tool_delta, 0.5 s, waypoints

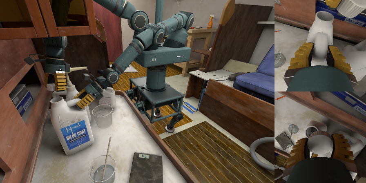R -356 248 482, -14 94 -31, -87 4 50, 54. L -277 334 493, -73 47 -51, -57 0 82, 31. Camera 592, 0 49 87, 100 0 0

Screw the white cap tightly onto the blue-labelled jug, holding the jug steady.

R505482513500497500490 L499500501500500500473
